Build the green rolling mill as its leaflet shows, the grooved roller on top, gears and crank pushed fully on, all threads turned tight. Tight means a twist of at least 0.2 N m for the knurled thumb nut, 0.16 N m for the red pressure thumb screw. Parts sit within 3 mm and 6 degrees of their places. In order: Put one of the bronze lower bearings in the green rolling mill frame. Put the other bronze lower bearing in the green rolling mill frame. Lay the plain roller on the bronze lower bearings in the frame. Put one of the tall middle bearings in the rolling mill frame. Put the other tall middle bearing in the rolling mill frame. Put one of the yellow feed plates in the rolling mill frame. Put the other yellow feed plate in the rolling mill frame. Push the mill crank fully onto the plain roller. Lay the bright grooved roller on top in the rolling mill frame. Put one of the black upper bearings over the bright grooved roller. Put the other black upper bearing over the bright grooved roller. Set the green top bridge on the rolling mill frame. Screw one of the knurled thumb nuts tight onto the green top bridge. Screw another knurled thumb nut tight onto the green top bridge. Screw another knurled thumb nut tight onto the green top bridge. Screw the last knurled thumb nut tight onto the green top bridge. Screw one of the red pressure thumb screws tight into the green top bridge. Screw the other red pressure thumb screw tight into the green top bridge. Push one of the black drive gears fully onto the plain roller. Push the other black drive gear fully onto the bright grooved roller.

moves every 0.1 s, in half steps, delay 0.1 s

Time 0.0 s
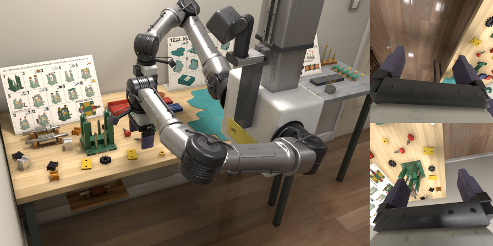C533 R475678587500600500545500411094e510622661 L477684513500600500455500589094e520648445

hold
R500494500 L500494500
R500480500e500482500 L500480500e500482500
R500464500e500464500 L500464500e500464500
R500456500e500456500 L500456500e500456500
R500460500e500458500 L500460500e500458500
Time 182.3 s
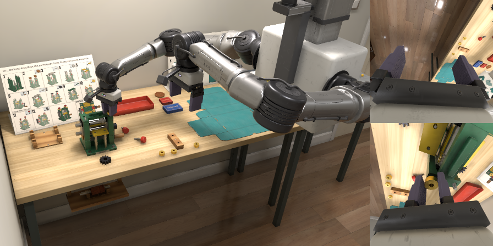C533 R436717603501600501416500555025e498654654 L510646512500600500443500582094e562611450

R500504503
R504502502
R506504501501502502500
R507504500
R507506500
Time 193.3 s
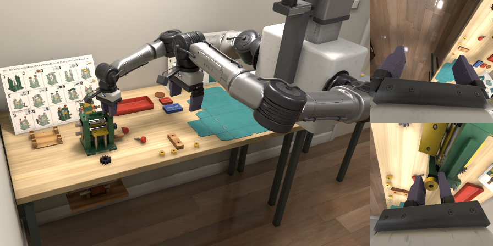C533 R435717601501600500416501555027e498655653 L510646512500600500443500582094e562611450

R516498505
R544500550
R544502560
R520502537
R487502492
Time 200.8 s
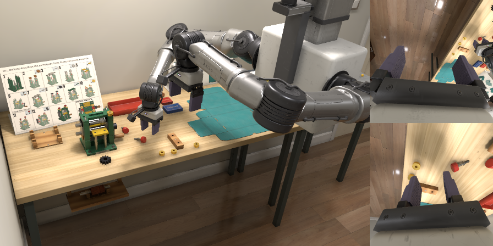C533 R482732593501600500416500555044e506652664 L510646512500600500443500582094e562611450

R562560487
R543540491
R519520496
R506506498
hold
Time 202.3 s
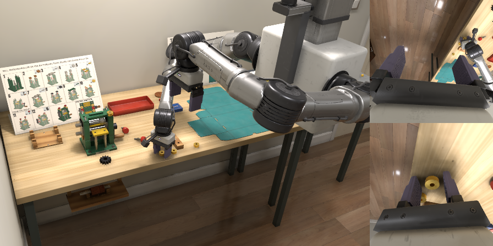C533 R493758590501600500416501555044e508668658 L510646512500600500443500582094e562611450

R500500500500500500471
hold
hold
hold
hold
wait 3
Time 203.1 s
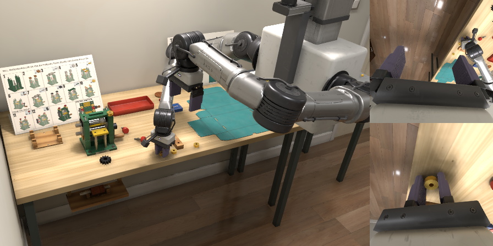C533 R493758590501600500416501555026e508668658 L510646512500600500443500582094e562611450

hold
hold
R494484502500504500500
R486464505500508500500
R468446514501516502500
R448434520500524500500
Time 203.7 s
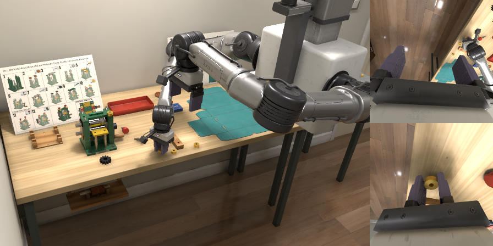C533 R491752591501600500419501559025e507666659 L510646512500600500443500582094e562611450

R433426527500530500500
R426420531500534500500
R425418530500536500500
R424416531500538500500
R424418531500538500500
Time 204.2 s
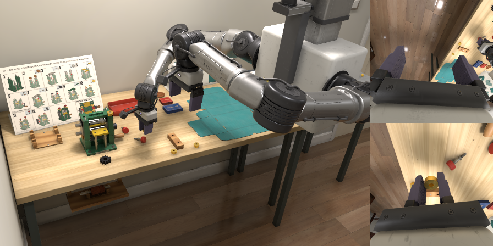C533 R473731598501600500441501580025e507653664 L510646512500600500443500582094e562611450

R422420532500538500500
R418426533501538502500
R413434534501542502500
R407450538500546500500e483500483
R402470539500546500500
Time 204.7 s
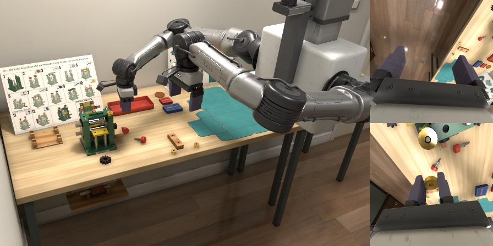C533 R450711607501600499475501597025e506646665 L510646512500600500443500582094e562611450

R412488535501542502500
R430504529501534502500
R456518517501522502500
R479526508501510502500
R494520502
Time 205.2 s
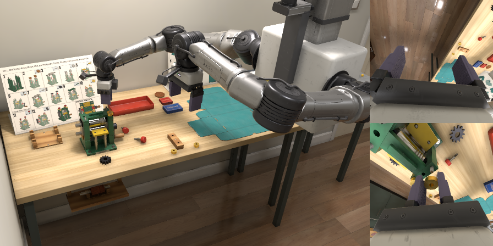C533 R431711615501600499506501600025e500651657 L510646512500600500443500582094e562611450

hold
hold
hold
hold
R501502502
hold
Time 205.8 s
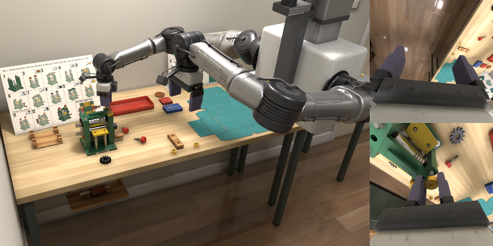C533 R431713615500600499506501600025e500652657 L510646512500600500443500582094e562611450

R502500499
hold
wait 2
R498502501
R497506500500500497500
R497510500
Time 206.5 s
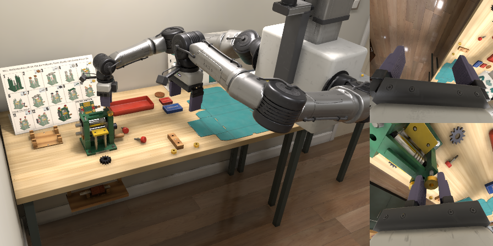C533 R431713615500600499506501600025e500652657 L510646512500600500443500582094e562611450

R497512500499502498500
R498512501
R500510500
R500510500
R500506500
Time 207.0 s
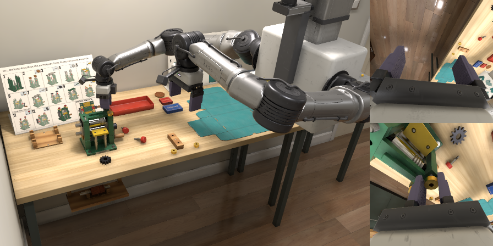C533 R431716615502600499507501600025e499654655 L510646512500600500443500582094e562611450

hold
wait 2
R499500498500500500510
hold
R491500501
R475502506500498503500
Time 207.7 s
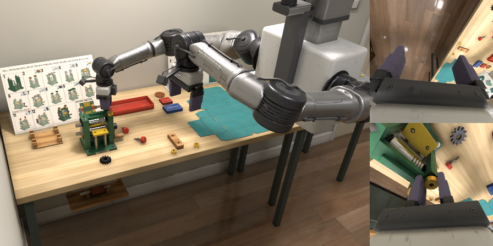C533 R431717615502600499507501600025e499654655 L510646512500600500443500582094e562611450

R466502505
R475500493501498502492
R508500487 L500500500
R553500488
R572500497
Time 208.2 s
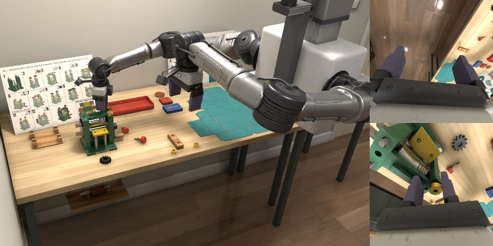C533 R428717614500600500506500600034e497656652 L509646512500600500443500582094e562611450

R548502502
R496500508
R441500511
R428498506
R456498495
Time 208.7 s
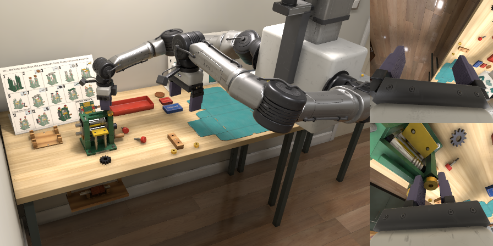C533 R428717615501600499505501600028e500654656 L510646511500600500443500582094e562611450

R506500488
R559502489
R575502490
R547502500
R496502508
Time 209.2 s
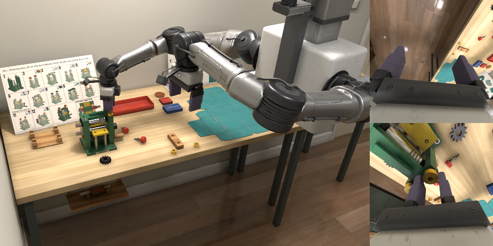C533 R435717615500600500506500600028e501653658 L510646512500600500443500582094e562611450

R444500511
R429498505
R456498495
R506500488
R561502488
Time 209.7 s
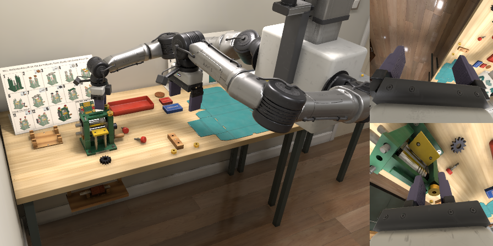C533 R425717615501600500506500600028e497657651 L509646512500600500443500582094e562611450

R576502492
R548502502
R496500508
R444500511
R428498506
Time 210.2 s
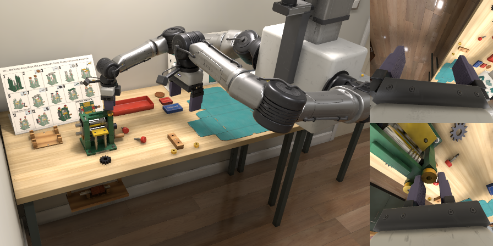C533 R433717615501600500505500600028e501653658 L510646512500600500443500582094e562611450

R456498495
R506500488
R561502488
R576502492
R546502501
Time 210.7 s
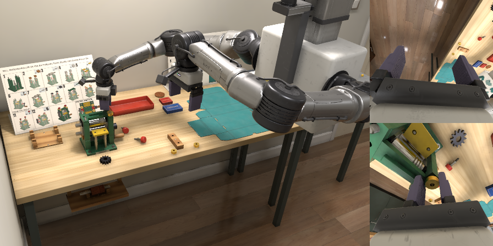C533 R433717615500600500506500600028e499655655 L509646512500600500443500582094e562611450

R496500508
R444500511
R429498505
R456498495
R506500488
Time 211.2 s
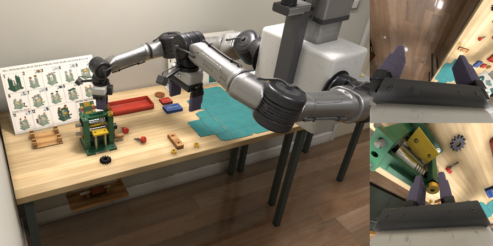C533 R425717615501600499506501600027e498656653 L509646512500600500443500582094e562611450

R559502489
R576502492
R548502502
R496500508
R444500511
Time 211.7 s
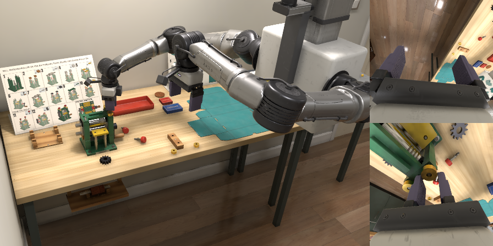C533 R436717615500600500506500600028e502653659 L510646512500600500443500582094e562611450

R439498508
R486498498
R524500495
R522502496
hold
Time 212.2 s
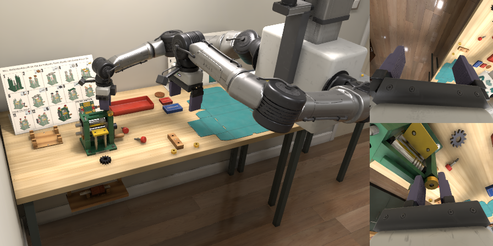C533 R431717615501600500506500600027e499655655 L510646512500600500443500582094e562611450

hold
hold
R485500506
R471500508
R474500499
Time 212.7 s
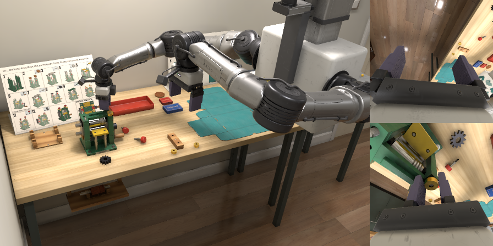C533 R429717615501600500506500600028e499656655 L510646512500600500443500582094e562611450

R490500490
R531500485
R565500487
R555502497
R518502507
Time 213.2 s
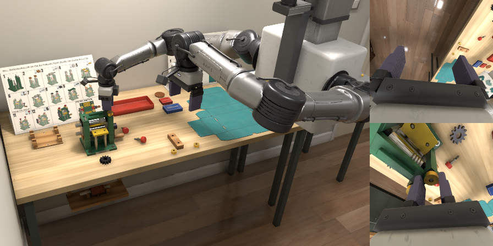C533 R434717615500600500506500600028e501655657 L510646512500600500443500582094e562611450

R467500512
R434498508e470518455
R447498499
R485498489
R537502486
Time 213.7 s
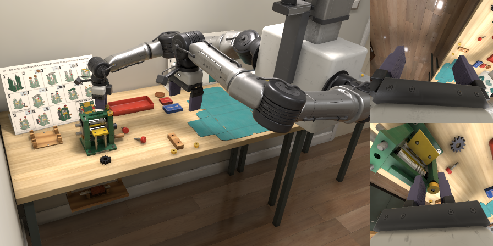C533 R425717615501600500506500600028e497656652 L509646512500600500443500582094e562611450

R568502488
R555502497
R520502507
R469500512
R433498509
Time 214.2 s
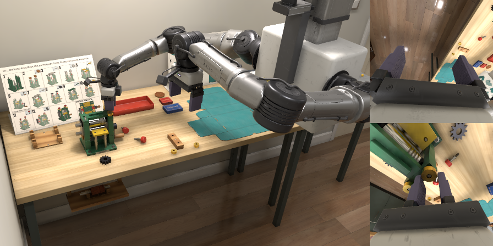C533 R435717615501600500505500600029e502652659 L510646512500600500443500582094e562611450

R443496500
R482496489
R537502486
R571504488
R559504496
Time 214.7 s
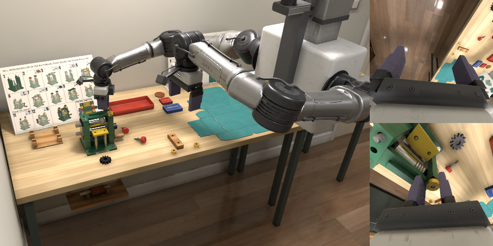C533 R430717615500600500506500600029e498655654 L509646512500600500443500582094e562611450

R522504506
R468500511
R433498509
R443496500
R480498490
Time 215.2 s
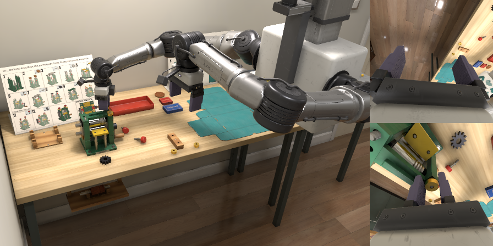C533 R427717615501600499505501600028e499655654 L510646511500600500443500582094e562611450

R537502486
R571502488
R559504496
R522504506
R468500511
